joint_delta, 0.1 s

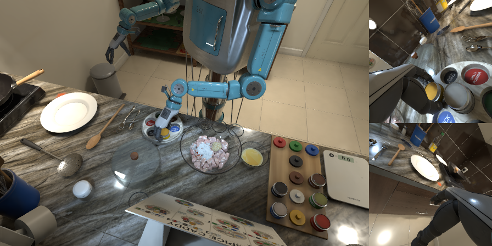R joints -13 41 6 109 35 -58 9, 382 -405 103, 0 0 -100, 100 0 0, 96, tips 15 -12 123, 21 106 124, 4 106 125. L joints 20 17 -45 90 -8 -74 64, 461 147 42, 0 0 -100, -95 -31 0, 48, tips 14 -16 124, 24 -78 125, 6 -79 125. Torso joints 496. Base. Camera 728 645 796, -38 -50 -78, -79 61 -1

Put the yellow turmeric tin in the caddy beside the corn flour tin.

L501501501507502494498503t500501500i500499500m500499500 B500500500
